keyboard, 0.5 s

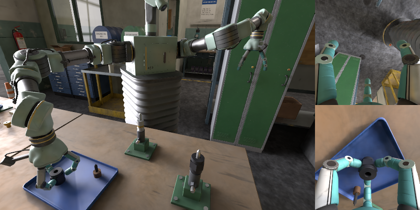R -319 428 344, 0 100 0, 0 0 100, 36, tips 0 -24 133, 23 13 133, -24 14 132. L 525 161 874, 0 100 0, -88 0 -48, 142, tips 0 82 147, 71 -41 147, -71 -41 147. Base. Camera 450, 1 43 91, 100 -1 0

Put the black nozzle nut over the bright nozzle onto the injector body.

R> a1 f1 x19 thumb 0 5 -5 index -12 -7 -7 middle 12 -7 -6
